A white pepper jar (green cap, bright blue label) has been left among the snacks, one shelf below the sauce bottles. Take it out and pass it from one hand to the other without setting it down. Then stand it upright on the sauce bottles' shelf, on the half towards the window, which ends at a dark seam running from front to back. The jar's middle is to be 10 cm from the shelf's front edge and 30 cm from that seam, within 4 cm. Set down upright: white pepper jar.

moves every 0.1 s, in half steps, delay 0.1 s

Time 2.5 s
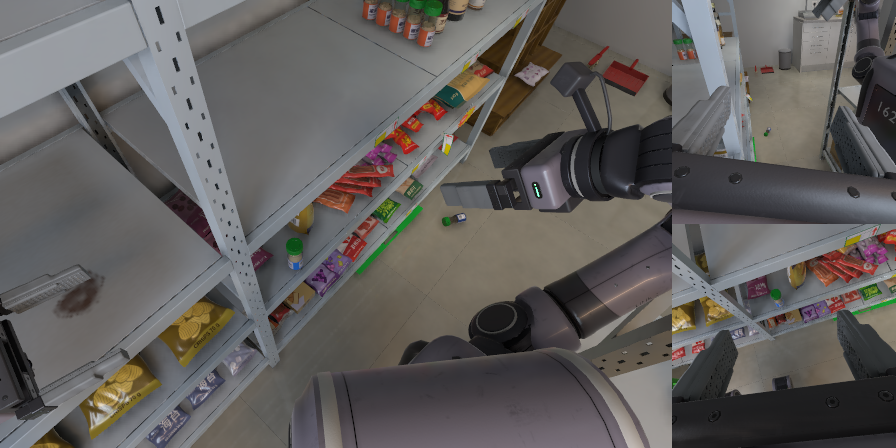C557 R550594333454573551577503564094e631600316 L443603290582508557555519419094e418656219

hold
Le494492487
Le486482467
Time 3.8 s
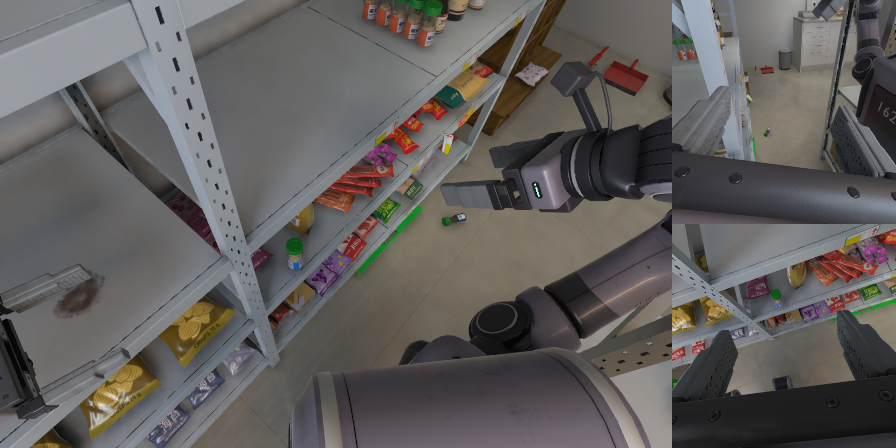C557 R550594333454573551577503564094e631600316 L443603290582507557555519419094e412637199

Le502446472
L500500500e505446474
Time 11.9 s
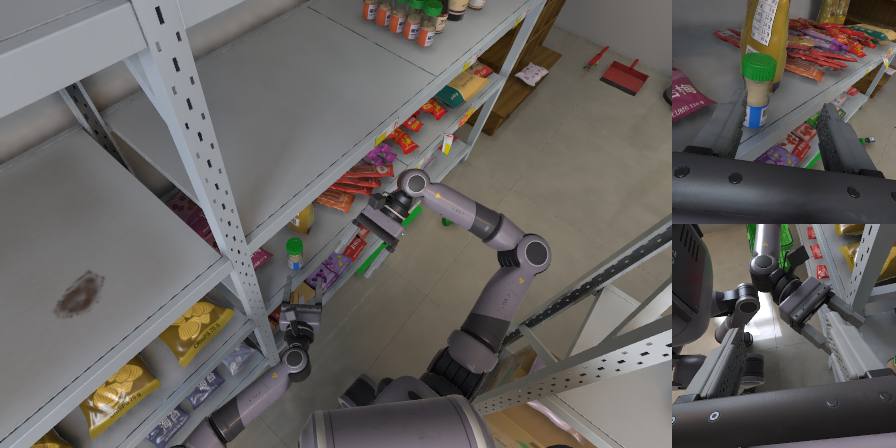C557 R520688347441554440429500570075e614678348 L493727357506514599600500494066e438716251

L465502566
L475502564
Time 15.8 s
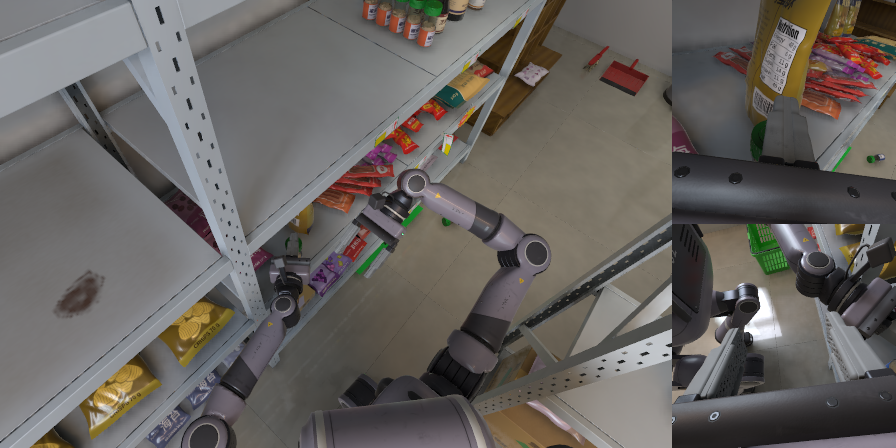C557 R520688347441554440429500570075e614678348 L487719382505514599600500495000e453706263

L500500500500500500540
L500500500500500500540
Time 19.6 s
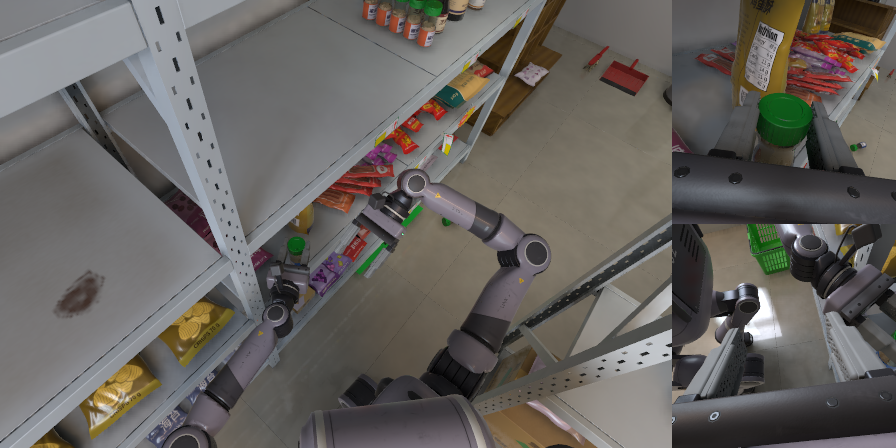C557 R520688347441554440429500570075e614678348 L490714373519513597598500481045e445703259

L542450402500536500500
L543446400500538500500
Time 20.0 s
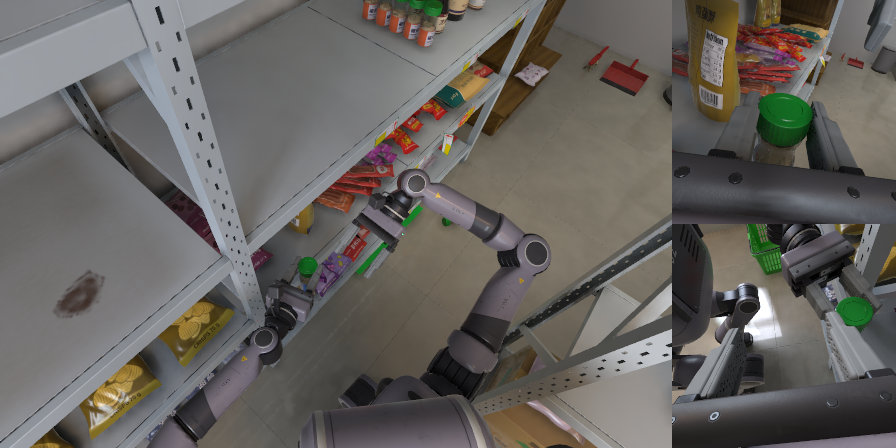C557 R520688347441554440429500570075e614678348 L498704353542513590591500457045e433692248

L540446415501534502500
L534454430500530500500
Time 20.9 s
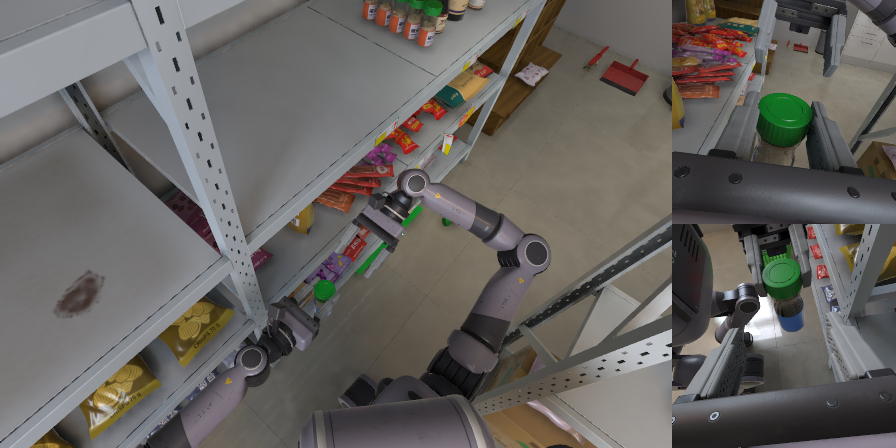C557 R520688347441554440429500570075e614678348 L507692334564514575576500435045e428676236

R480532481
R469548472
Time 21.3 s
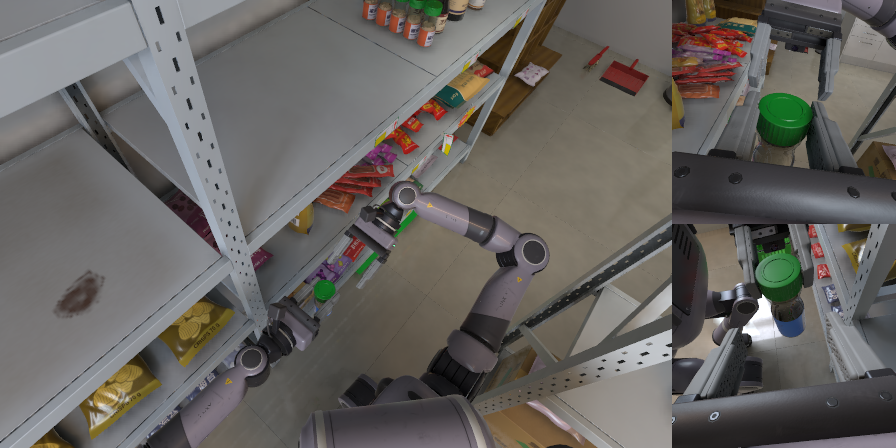C557 R515696343441555440428500570075e613679348 L507692334564514576576500435045e428676236

R463552467
R465544466
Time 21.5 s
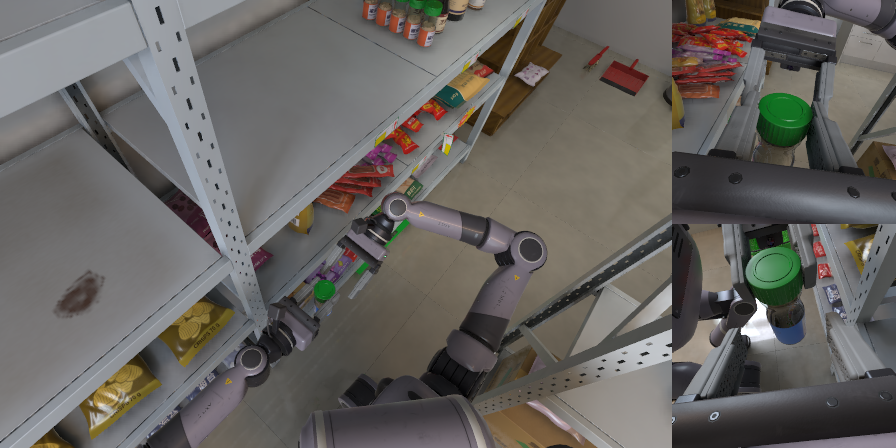C557 R511701339441555440428500570075e612678349 L507692334564514576576500435045e428676236

R468536468498500501500
R473528471
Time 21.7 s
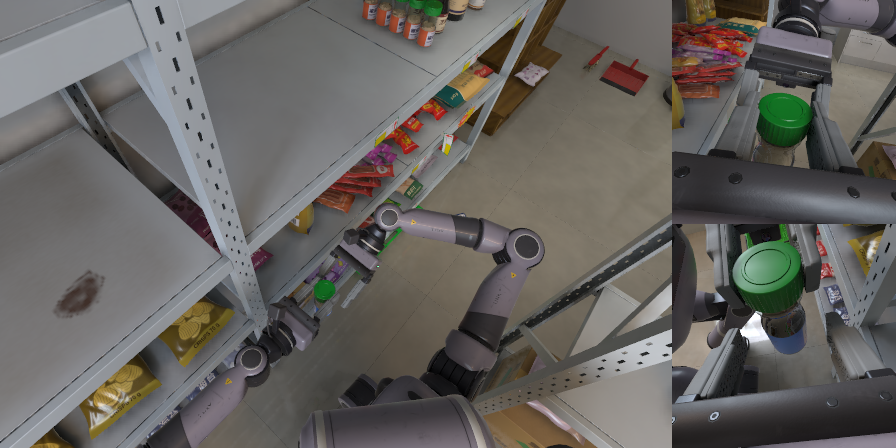C557 R507706336442555440428500570075e610677349 L507692334564514576576500435045e428676236

R476524476
R479518479
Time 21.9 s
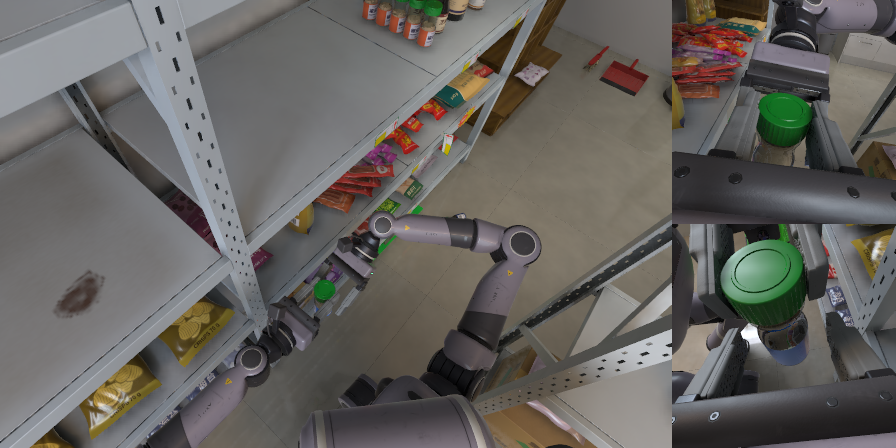C557 R505709333442554440428500570075e608675350 L507692334564514576576500435045e428676236

R482516482
hold
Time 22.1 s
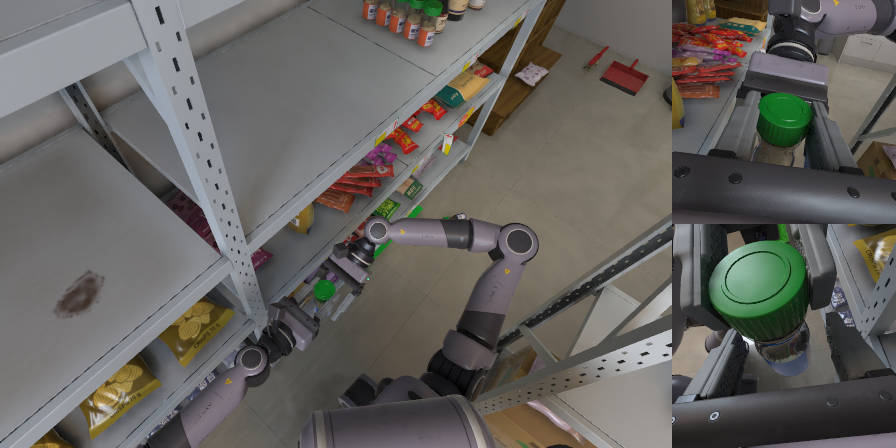C557 R502711331442554440428500570075e606674351 L507692334564514576576500435045e428676236

R497504497
hold
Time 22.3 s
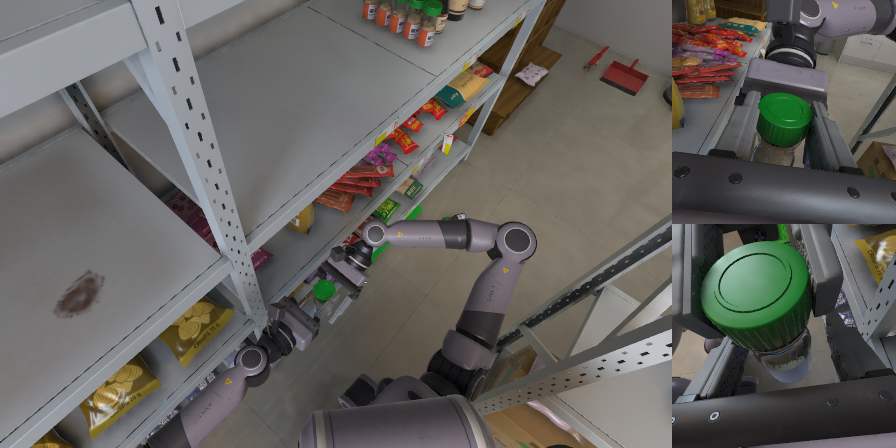C557 R502711330441554440428500570075e605673351 L507692334564514576576500435045e428676236

hold
R500500500500500500460
R500500500500500500460
R500500500500500500460
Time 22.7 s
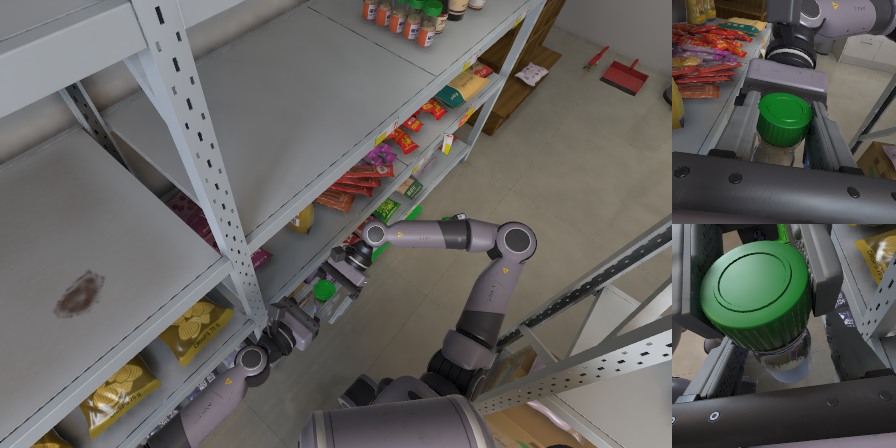C557 R502712330441554440428500570075e605673351 L507692334564514576576500435045e428676236

hold
R500500500500500500460
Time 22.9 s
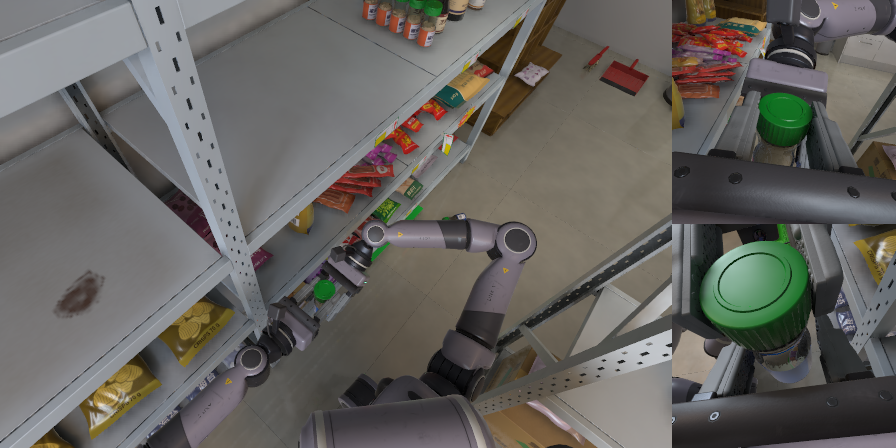C557 R502712330441554440428500570047e605673351 L507692334564514576576501435045e428676236

R500500500500500500490
R500500500500500500490
R500500500500500500490
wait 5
L500500500500500500536
hold
hold
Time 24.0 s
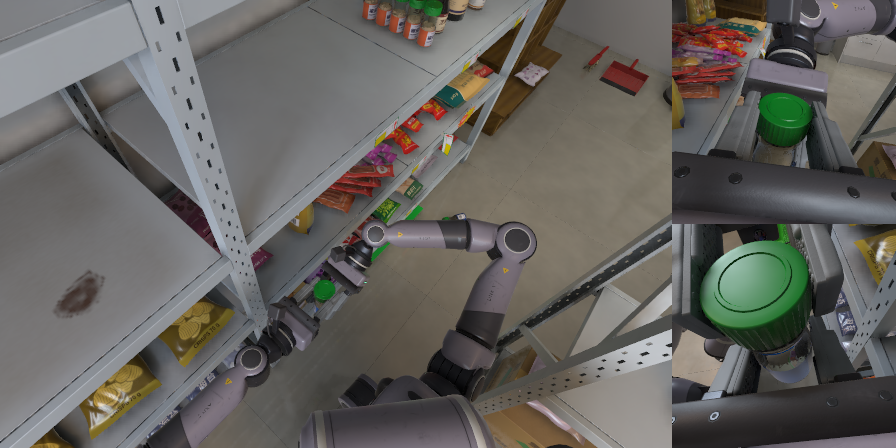C557 R502712330441554440428500570046e605673351 L507692334564514576576501435045e428676236

hold
hold
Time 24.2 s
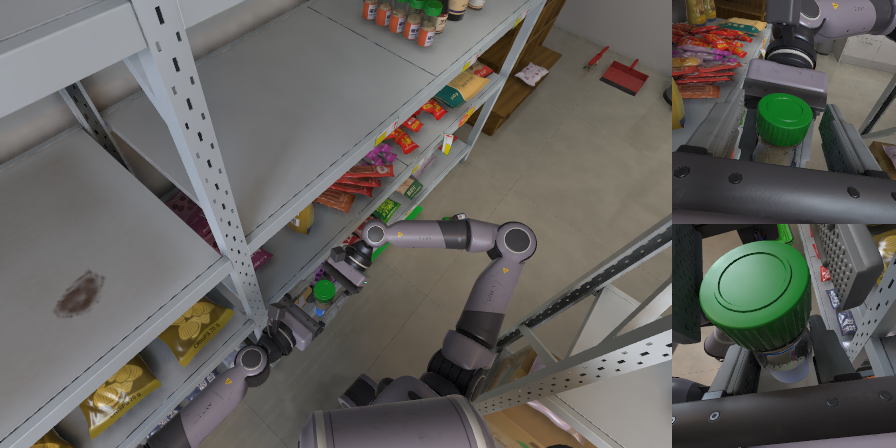C557 R502712330441554440428500570046e605673351 L507692334564514576576501435081e428676236

hold
R509492508 L493498492
R521478523 L480496475
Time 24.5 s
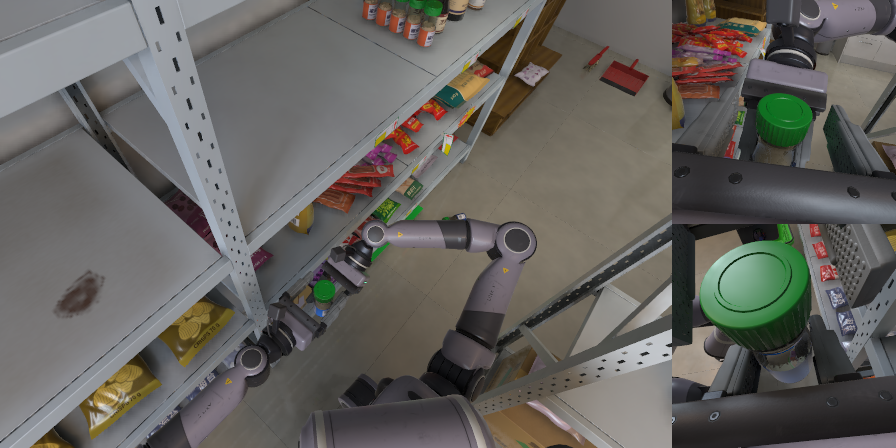C557 R502712330441554440428500570046e605673351 L507692334564514576576501435081e428676236

R535460540500504500500 L461492453
R543444554502510499500 L448492436
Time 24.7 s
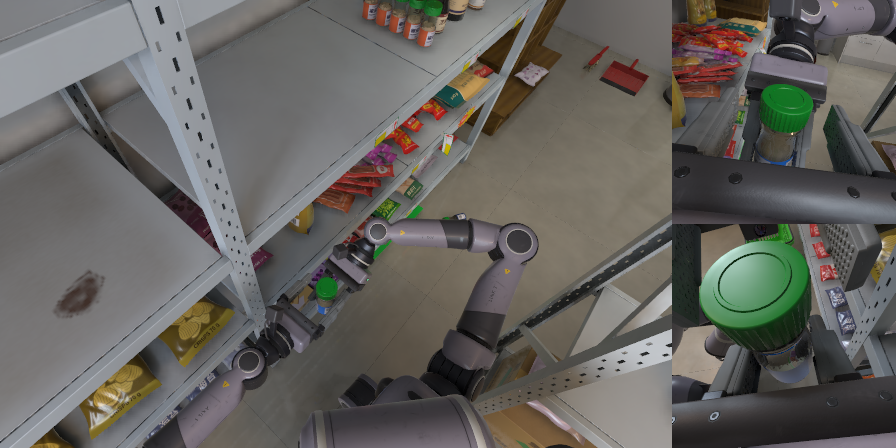C557 R504710332441554440428500570046e607674351 L505691332564514576576500435081e426675234

R543430562502518499500 L443496425
R540420565500526500500 L442504415
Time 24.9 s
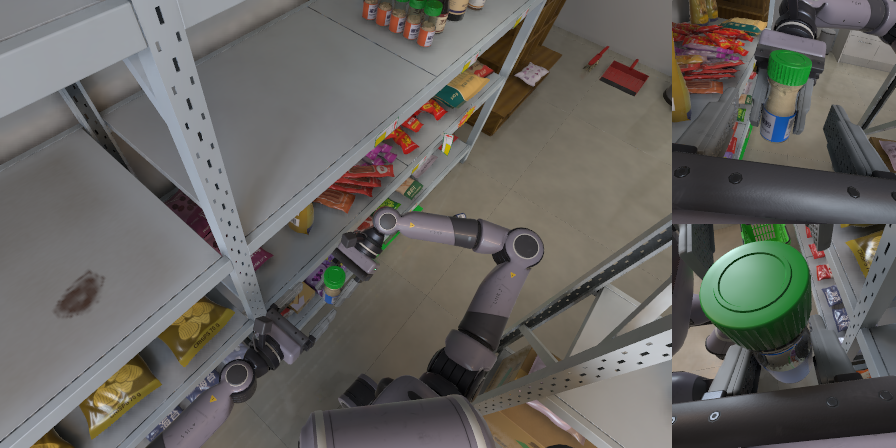C557 R508704337439554442431500572046e611678349 L500691326564514576576501435081e423674226

R534418565499534498500 L444508416
R530416566499538498500 L450508421
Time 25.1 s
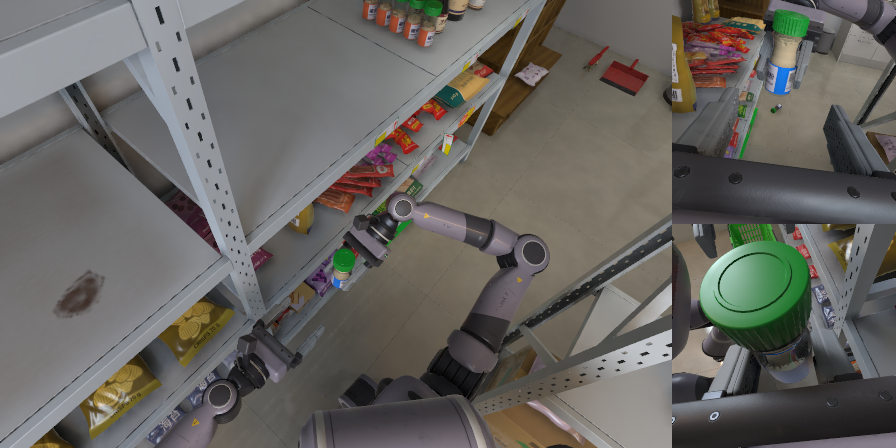C557 R512696344434554447437500578046e615681348 L494691317564514576576501436081e419675216

R528414567500540500500 L459510433
R526414565500540500500 L467508445
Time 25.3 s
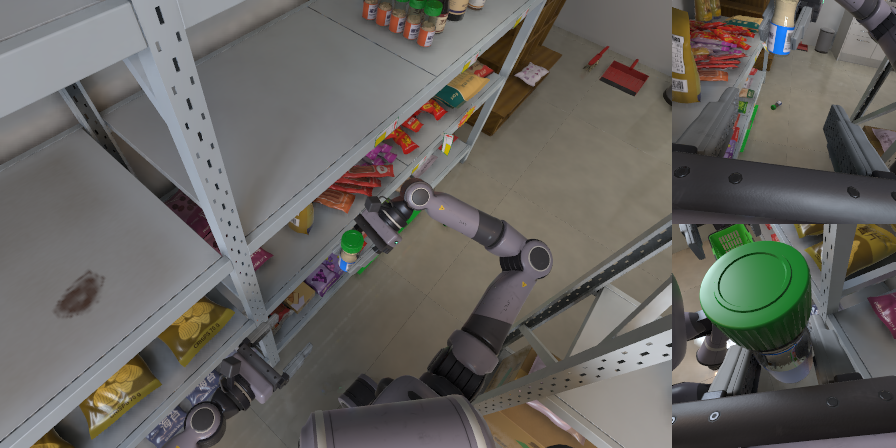C557 R516687351428554457448500586046e617682346 L488692309564514576576501436081e416675206

R526414565500540500500 L479506464
R526416565500540500500 L489502484
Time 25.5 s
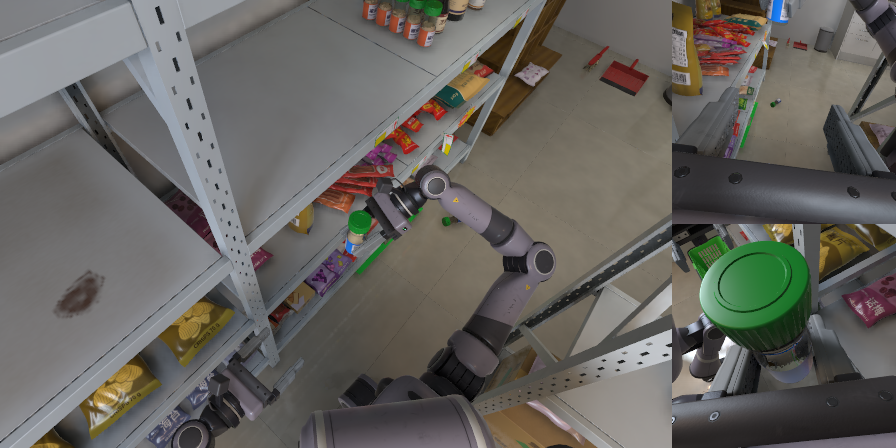C557 R519679358423554467461500592046e618681345 L485693303564514576576501435081e416676198

R527420569500542500500
R523424570500542500500 L500500500
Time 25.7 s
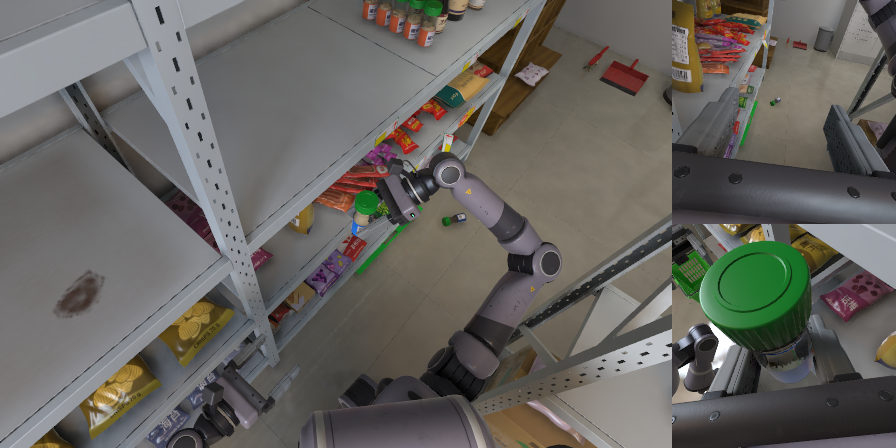C557 R521670365419554478474500597046e619677343 L483693301564514576576500435081e416676195

R516432570500540500500
R511440574500540500500
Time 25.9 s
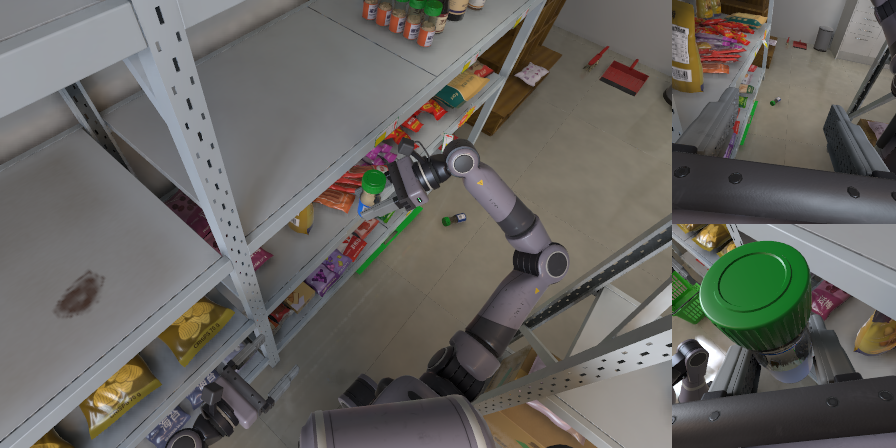C557 R524662372417554491489500599046e619672341 L483693301564514576576500435081e416676195

R507446579500540500500
R503452580500540500500
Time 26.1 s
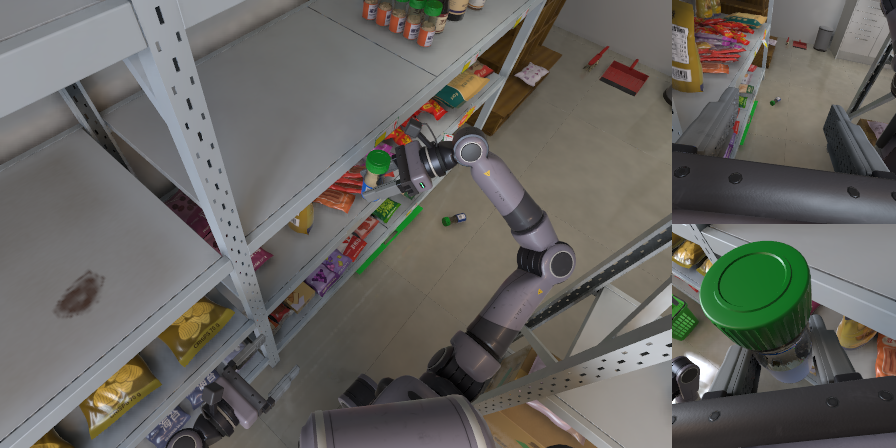C557 R525655379416555502503500600046e617666339 L483693301564514576576500435081e416676195

R497460582500540500500
R492468586500542500500
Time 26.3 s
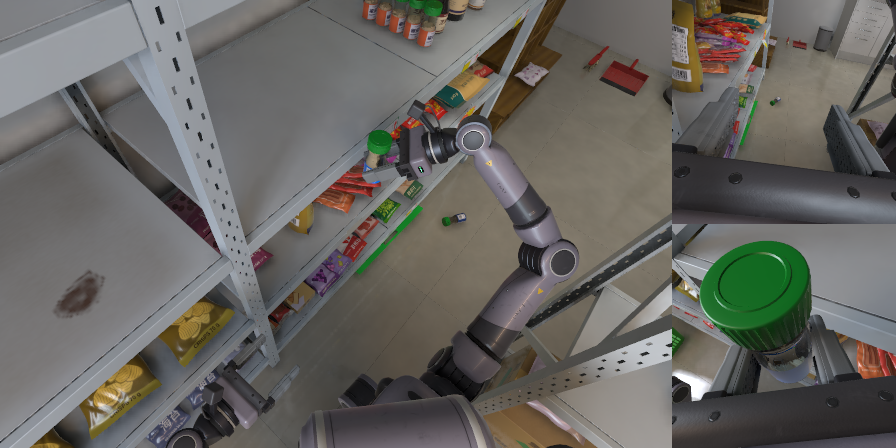C557 R526650388418555514517500599046e614660337 L483693301564514576576500435081e416676195

R489476589501542502500
R485482590501540502500
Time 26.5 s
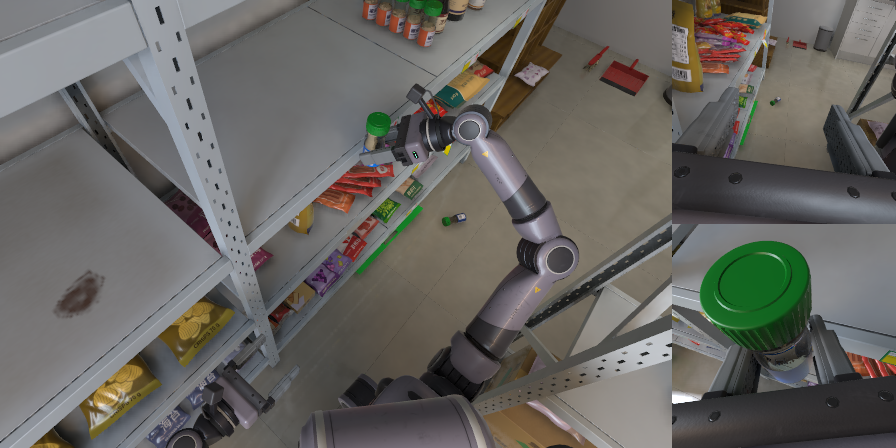C557 R525647397421555526531500595046e610655336 L483693301564514576576500435081e416676195

R479490592500540500500
R473496593500540500500
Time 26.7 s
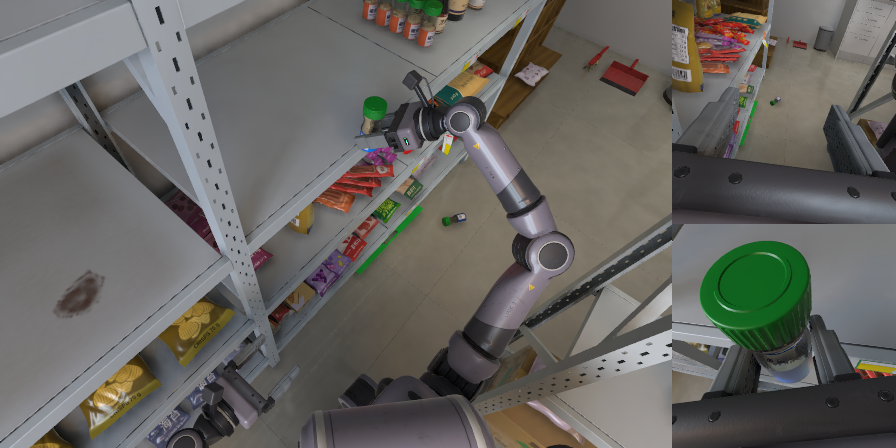C557 R524645406425555537545500590046e605651336 L483693301564514576576500435081e416676195

R471502592500538500500
R472506588500536500500
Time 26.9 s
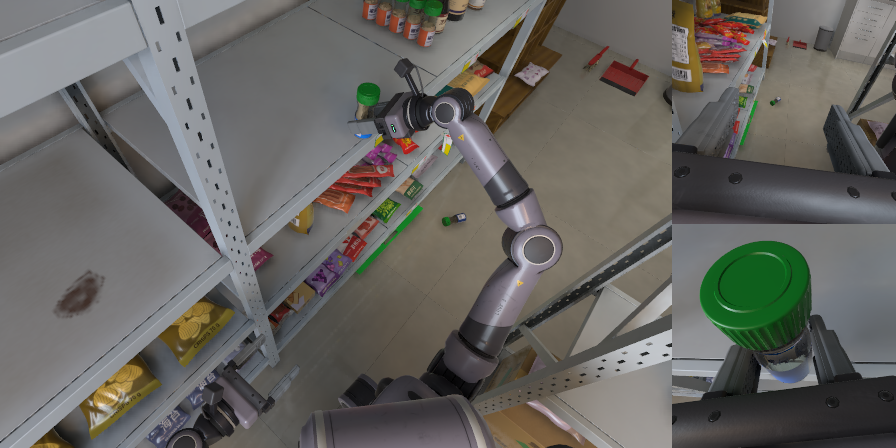C557 R521644415431555547557500582046e597647337 L483693301564514576576500435081e416676195

R472508581502534499500e425496522
R475508572502530501500e431508527
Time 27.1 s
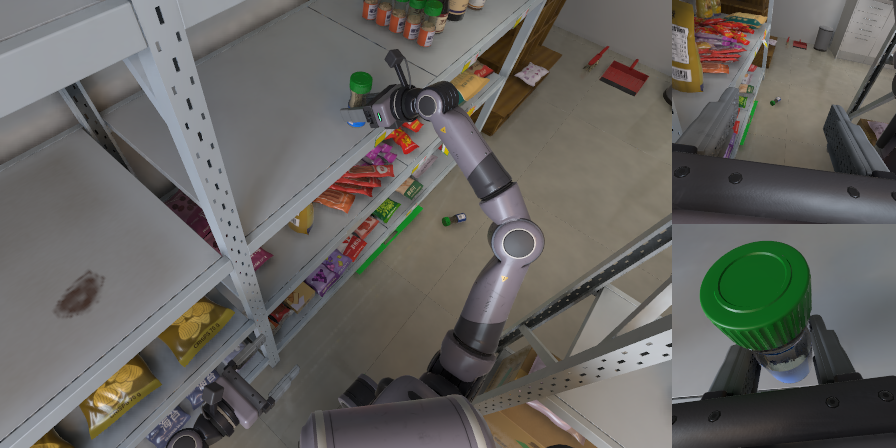C557 R518645425438555555567500575046e589645339 L483693301564514576576500435081e416676195

R481518562501526502500e443514525
R483532549500520500500e463516521
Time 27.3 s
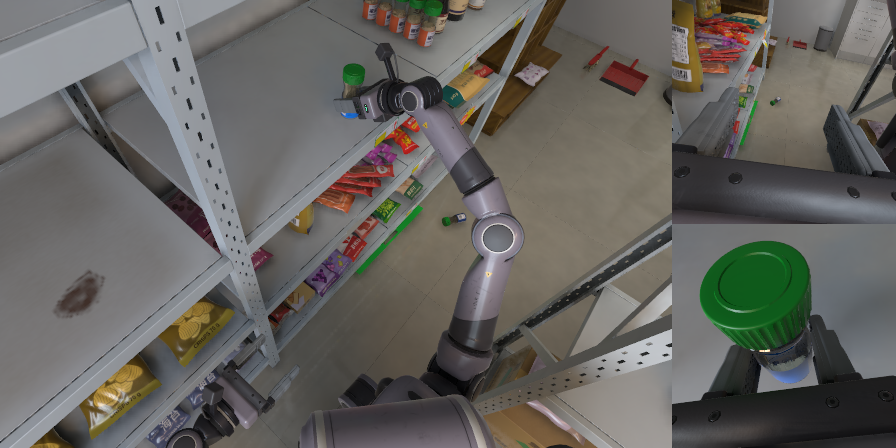C557 R516646432444555562574500567046e582646342 L483693301564514576576500435081e416676195

R489540533500514500500e486514517
R495542518500508500500
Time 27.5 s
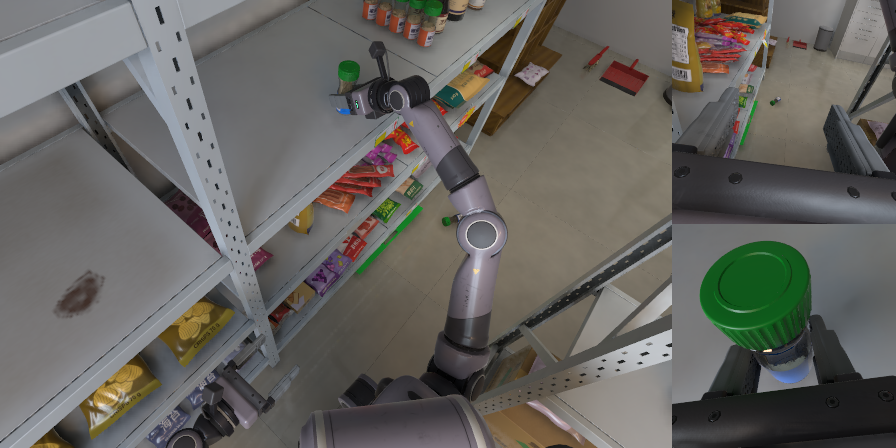C557 R514649437449555566579500561046e577648344 L483693301564514576576500435081e416676195

R500538506
R500532500
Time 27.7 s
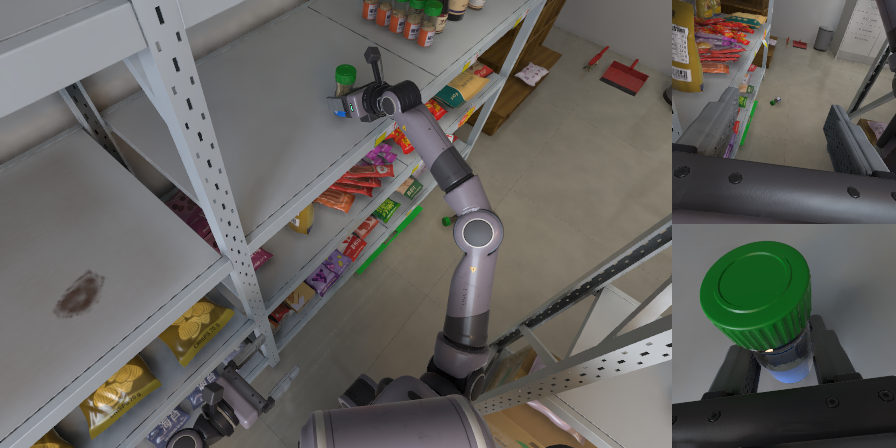C557 R513653440451555568581500558046e577649345 L483693301564514576576500435081e416676195

R499522498
hold
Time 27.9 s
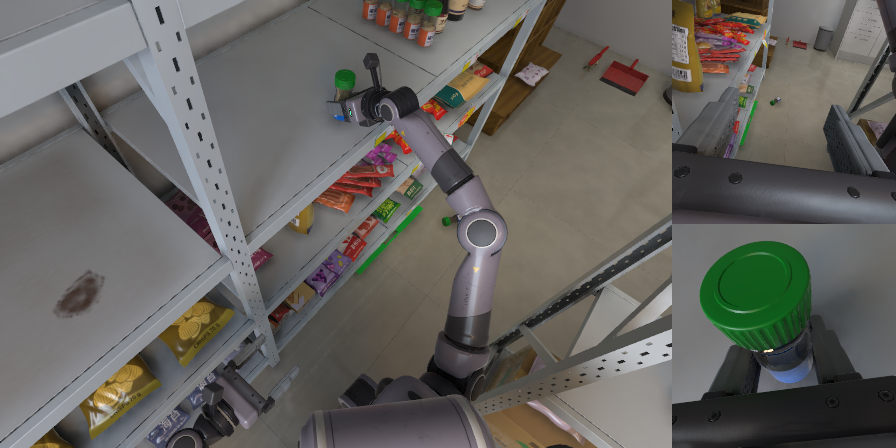C557 R513656440451554569581500558046e579649345 L483693301564514576576500435081e416676195

hold
hold
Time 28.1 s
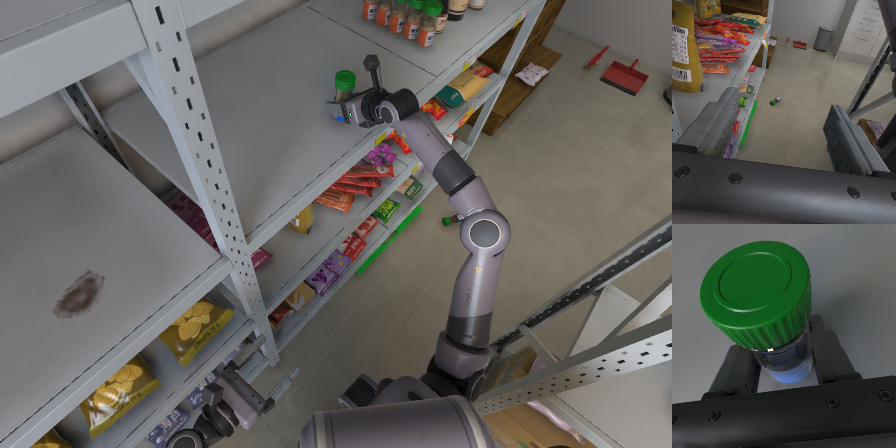C557 R513656439451553569581499558046e580649345 L483693301564514576576501435081e416676195

hold
L499500502
hold
Le502492501
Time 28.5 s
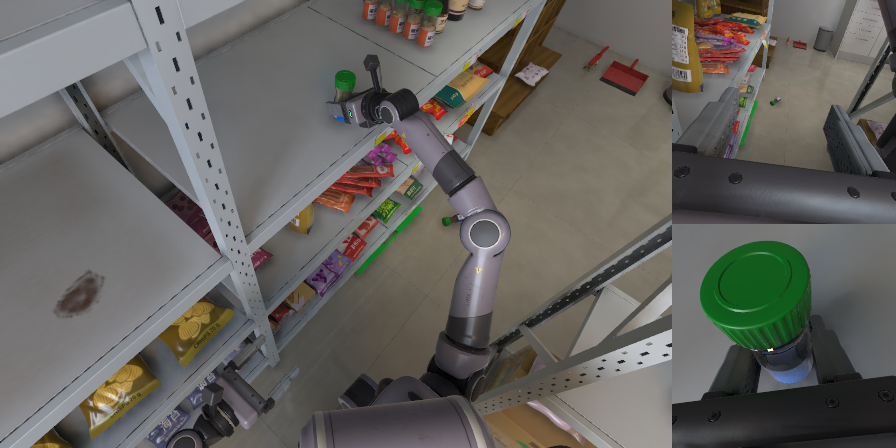C557 R513656439451553569581499558046e580649345 L483693301564514576576500435081e416676195

hold
hold
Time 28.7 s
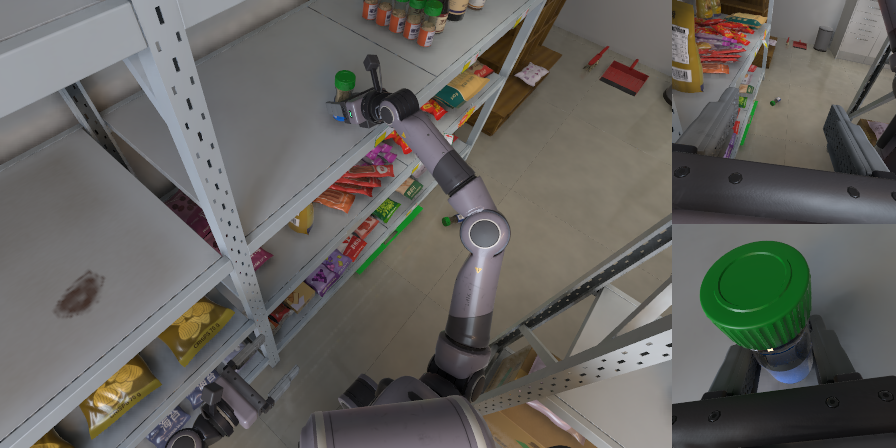C557 R513656439451553569581499558046e580649345 L483693301564514576576500435081e416676196

hold
R501520502496500499539
hold
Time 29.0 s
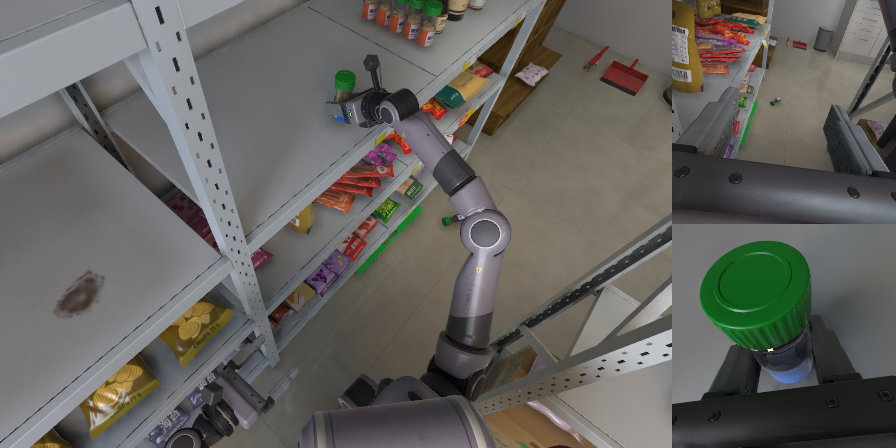C557 R513656439451553569581500558046e580649345 L483693301564514576576501435081e416675196

hold
hold
hold
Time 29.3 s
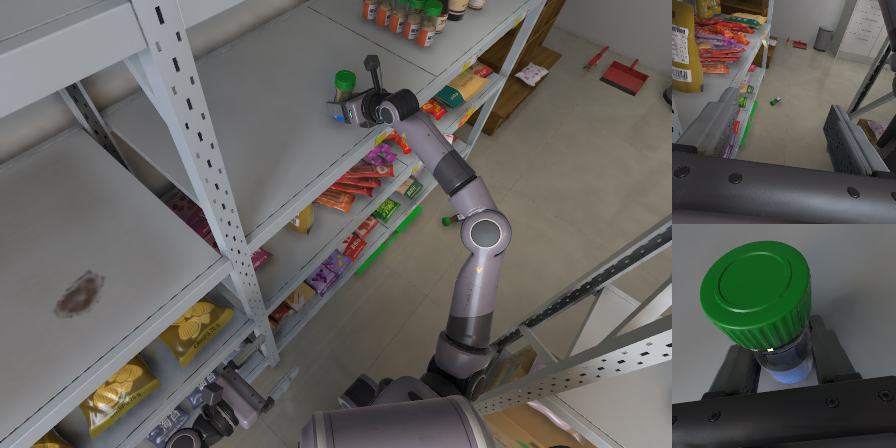C557 R513656439451554569581500558055e580649345 L483693301564514576576501435081e416675196

hold
R506494492
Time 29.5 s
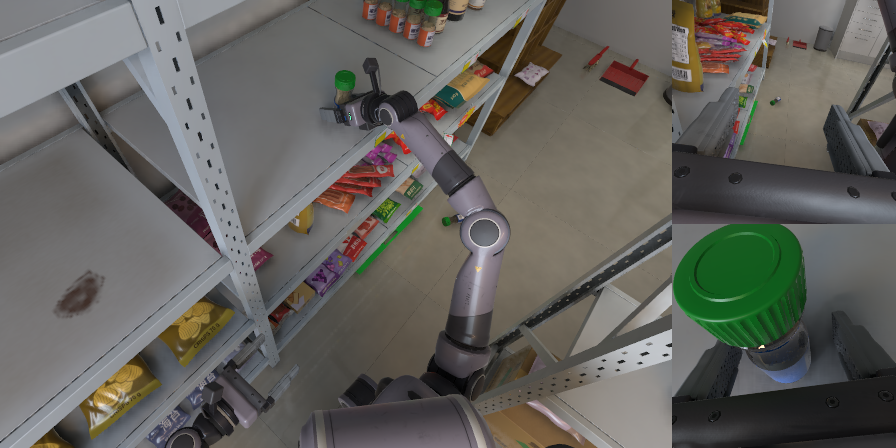C557 R513658440451554568581500558085e580649345 L483693301564514576576500435081e416675196

R515486479
R528476460
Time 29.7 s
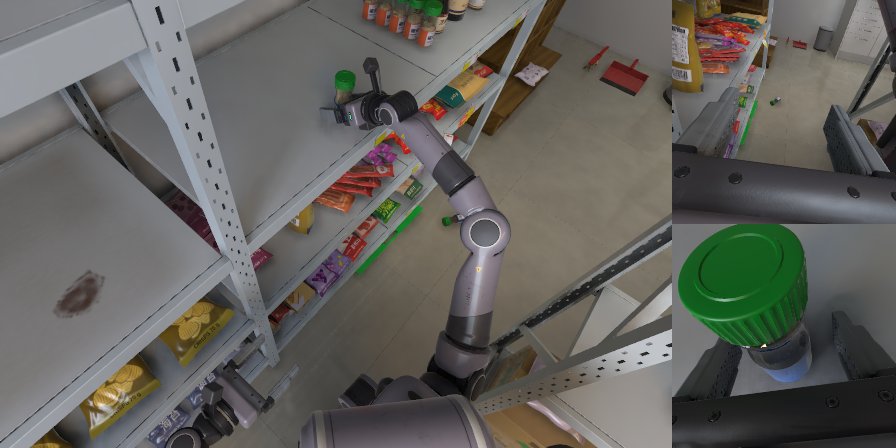C557 R513658439451554568581500558085e581649345 L483693301564514576576500435081e416675196

R538470445
R548468436
